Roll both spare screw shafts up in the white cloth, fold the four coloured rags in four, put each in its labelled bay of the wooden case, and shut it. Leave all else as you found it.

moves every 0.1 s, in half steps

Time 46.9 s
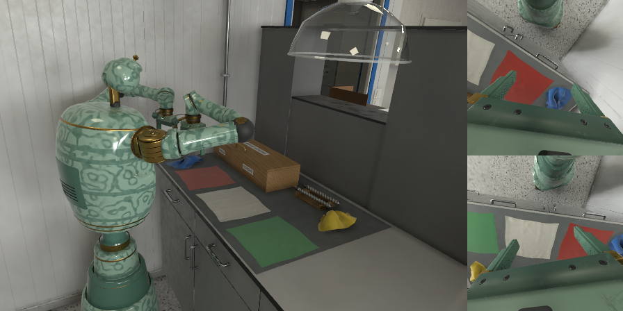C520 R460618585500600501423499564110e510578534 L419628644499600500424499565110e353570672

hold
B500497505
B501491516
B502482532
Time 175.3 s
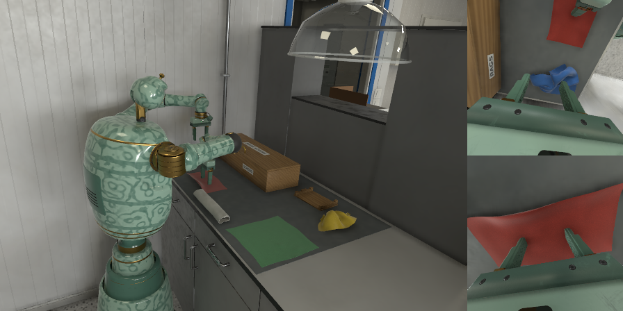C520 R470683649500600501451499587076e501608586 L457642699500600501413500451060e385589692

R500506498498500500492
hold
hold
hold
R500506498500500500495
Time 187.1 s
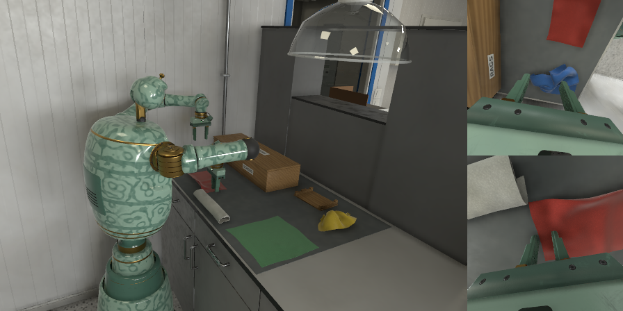C520 R484683623498600505451495587027e519605561 L457642699500600501413500451060e385589692

hold
hold
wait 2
R498504500500500502497
R498504502
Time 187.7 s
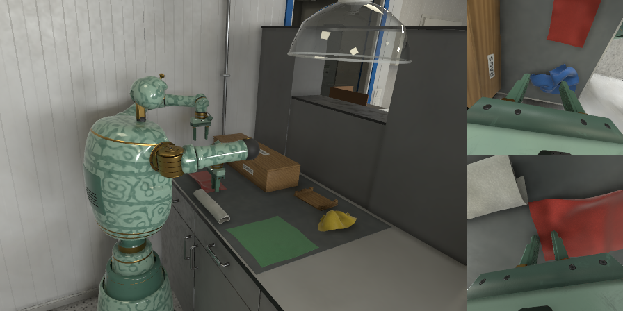C520 R484683624498600505451495587024e519606561 L457642699500600501413500451060e385589692

R498506502500500500496
hold
R496506502498500500496
R496506504
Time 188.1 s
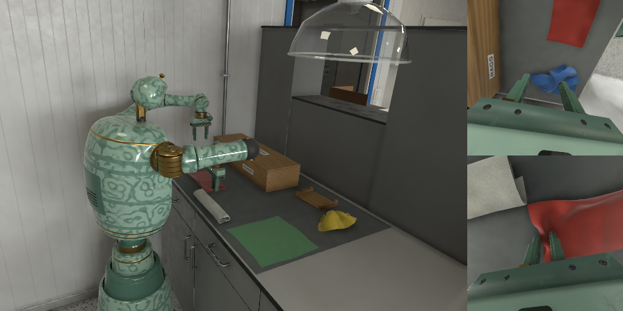C520 R484683624498600505451495587019e518605561 L457642698500600501413500451060e385589692

R496504506500500500494
hold
R496506504
hold
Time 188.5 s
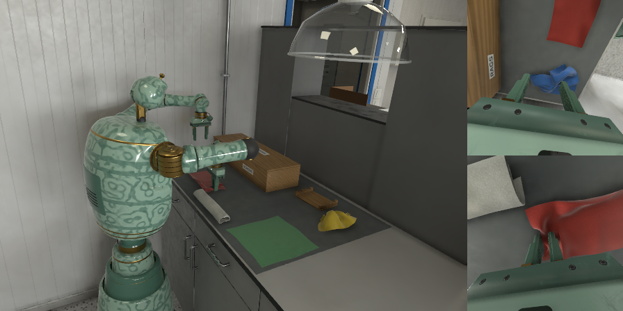C520 R483683625498600504451495587014e518605562 L457642698500600501413500451060e385589692

hold
R498506502500500502496
R498506502500500502509
R500500500500500500500
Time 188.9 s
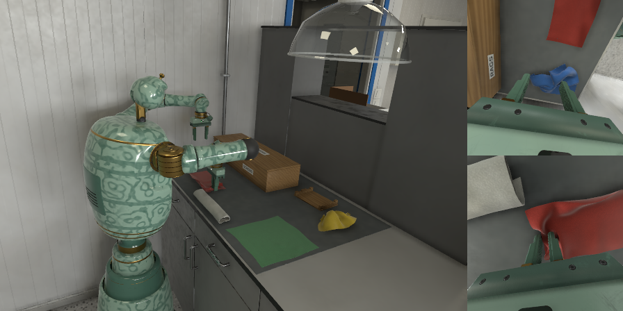C520 R483683625497600504451495587014e518606562 L457642698500600501413500451060e385589692

hold
hold
hold
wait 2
R498494500
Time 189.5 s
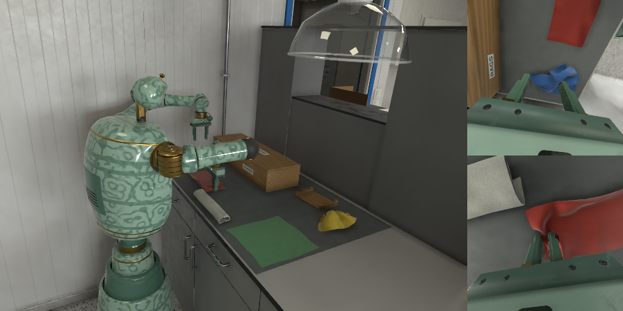C520 R483683625498600504451495587014e518605562 L457642699500600501413500451060e385589692

R500490500
R500486500498500498500
hold
hold
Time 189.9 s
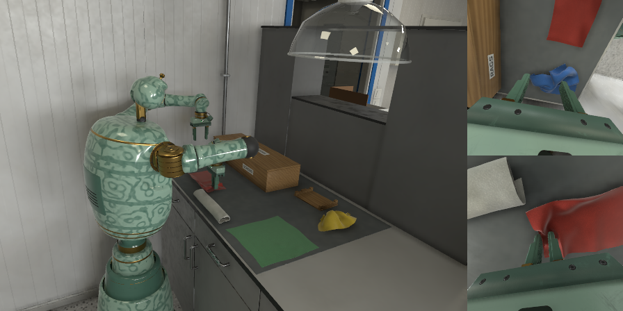C520 R483681625498600503451496587013e518604562 L457642699500600501413500451060e385589692

hold
R498500502500500500540
R494502506
R492504510
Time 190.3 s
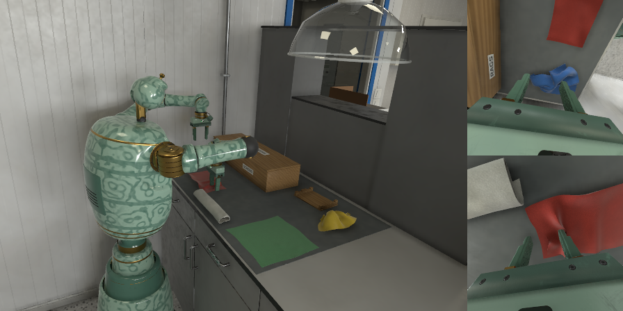C520 R483681626498600503451496587053e517604563 L457642699500600501413500451060e385589692

R494504510
R496504508
R494502506
R496502504
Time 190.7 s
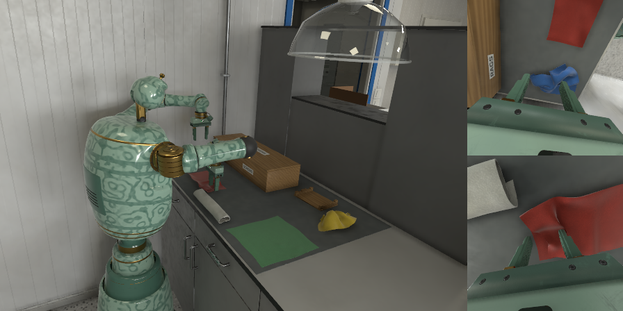C520 R481682627498600503451496587053e516605565 L457642699500600501413500451060e385589692

R498500502
hold
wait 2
R500500498498500500500
R500502500
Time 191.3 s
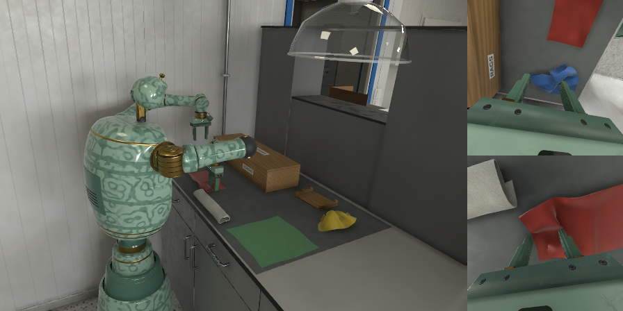C520 R482682628498600502451497587053e516605566 L457642699500600501413500451060e385589692

R500504500
R498506500
R498506498
R500506498
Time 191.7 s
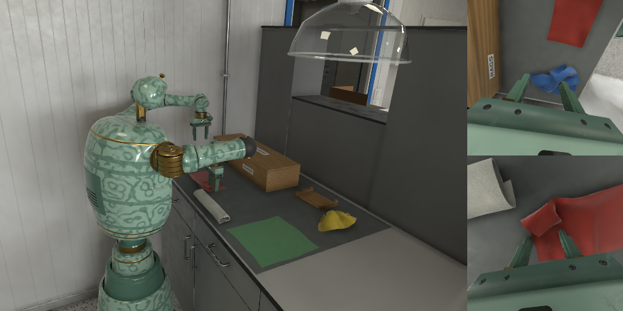C520 R481683628498600503451497587053e516605566 L457642699500600501413500451060e385589692

hold
hold
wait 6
R500506498500500500494
hold
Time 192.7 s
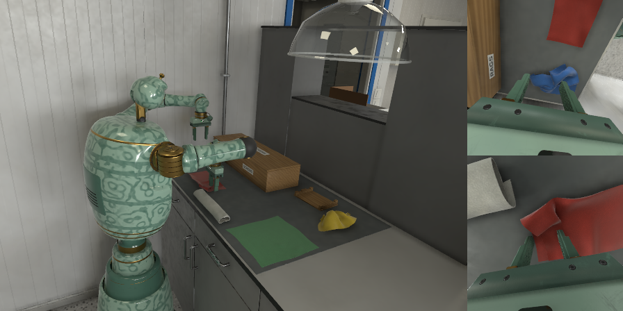C520 R482683628498600503451496587048e516606566 L457642699500600501413500451060e385589692

hold
hold
R498506498498500500495
hold
R500506498498500500494
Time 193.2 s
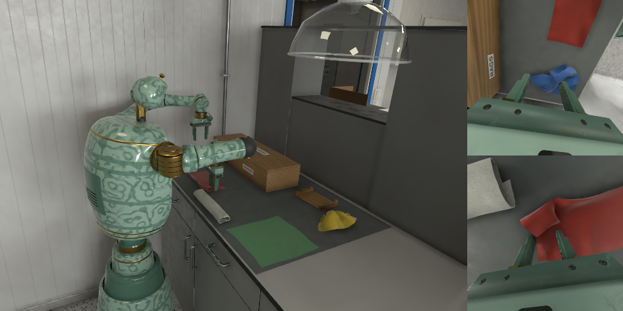C520 R481683628498600503451496587043e516606566 L457642699500600501413500451060e385589692

hold
R500506496498500500495
hold
R500508496498500500494
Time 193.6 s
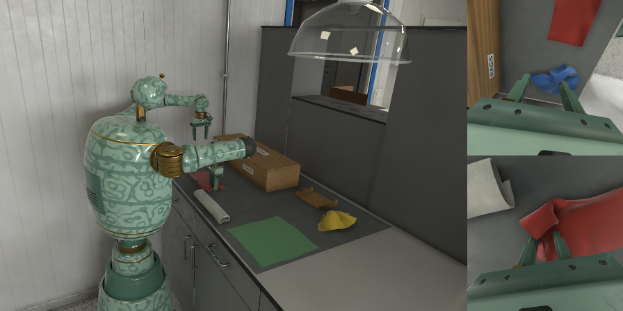C520 R481683628498600503451496587033e516606566 L457642699500600501413500451060e385589692

hold
R502506494
hold
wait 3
R500506496498502498495
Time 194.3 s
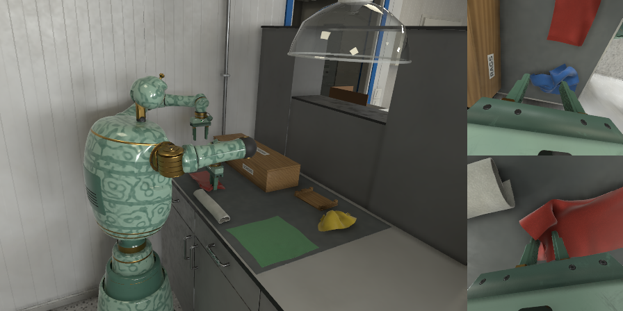C520 R481683628498600504451496587027e516606566 L457642699500600501413500451060e385589692

hold
hold
R502508494
R502508494498500500493
